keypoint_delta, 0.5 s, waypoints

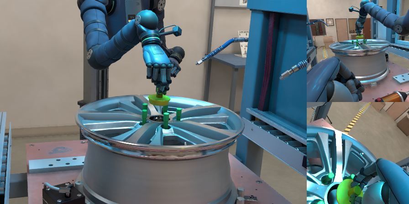R 35 294 1208, -1 100 0, 38 1 -92, 11, tips 15 33 124, 24 59 126, 6 60 125, -10 42 56, -22 41 51. L 48 380 1793, -52 69 -50, -27 43 86, 0, tips 21 -44 80, 17 -47 124, 6 -44 74, -10 -40 66, -22 -39 60. Base. Camera 648, 1 27 96, 100 -5 0

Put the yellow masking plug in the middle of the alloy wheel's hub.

R503504501507500487499500508t502514496i498491497m500494497r499500500l501499500 L499500500t500500500i500499500m500500500r500500500l500500501 B500500500
